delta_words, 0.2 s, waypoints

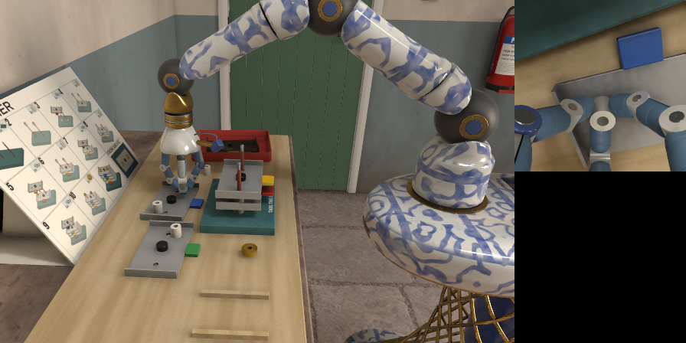R -162 450 817, 0 100 0, -78 0 -63, 15, tips 0 -14 146, 14 8 146, -14 8 146. Base. Camera 487, 1 45 89, 100 -2 0

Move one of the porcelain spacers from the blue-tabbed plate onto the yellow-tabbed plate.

R up 5 close 15t500509496i490494494m511494494 B500500500
